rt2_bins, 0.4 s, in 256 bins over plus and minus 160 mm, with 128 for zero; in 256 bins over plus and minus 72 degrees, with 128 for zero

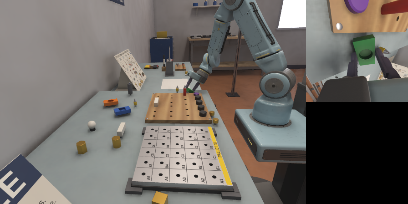R 393 -225 2, 52 19 -83, 78 29 55, 39. Base. Camera 489 820 359, 13 -92 -38, -99 -12 -5

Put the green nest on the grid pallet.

0 128 128 150 128 128 128 145 128 128 128
